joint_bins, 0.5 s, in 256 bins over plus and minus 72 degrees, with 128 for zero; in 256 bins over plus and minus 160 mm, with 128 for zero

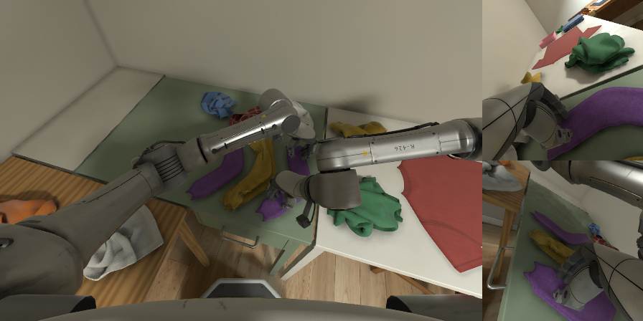R joints 63 61 -86 136 -149 57 -114, 406 -118 811, 0 0 -100, 77 63 0, 19, tips 16 33 134, 25 69 135, 6 68 135, -12 69 131. L joints 56 5 -55 80 61 -67 -19, 580 -204 812, 0 0 -100, -1 100 0, 20, tips 16 -33 134, 24 -69 135, 6 -68 135, -11 -70 131. Torso joints 700. Base. Head 0 53. Camera 129 -3 1390, 59 0 -80, 0 -100 0

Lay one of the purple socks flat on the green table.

125 127 127 126 124 127 128 49 128 128 128 128 128 128 128 128 128 128 128 128 127 127 127 125 127 130 126 50 128 128 128 128 128 128 128 128 128 128 128 128 128 128 128 128 128 128
